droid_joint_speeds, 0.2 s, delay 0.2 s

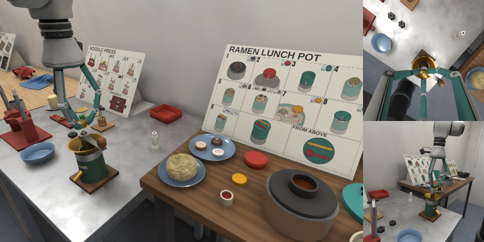R joints 102 13 -123 135 75 -61 -155, 317 46 185, 0 0 -100, 13 -99 0, 19, tips 0 -15 199, 13 7 199, -14 9 199. Torso joints 488. Camera 84 -437 441, 72 51 -47, 58 -81 0

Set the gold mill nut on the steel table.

[0.02, -0.01, 0.05, -0.03, 0.07, -0.01, 0.04, 0.98, 0.000, -0.005, -0.001, -0.003, 0.002, -0.005, 0.002, -0.007, 0.003, 0.000]
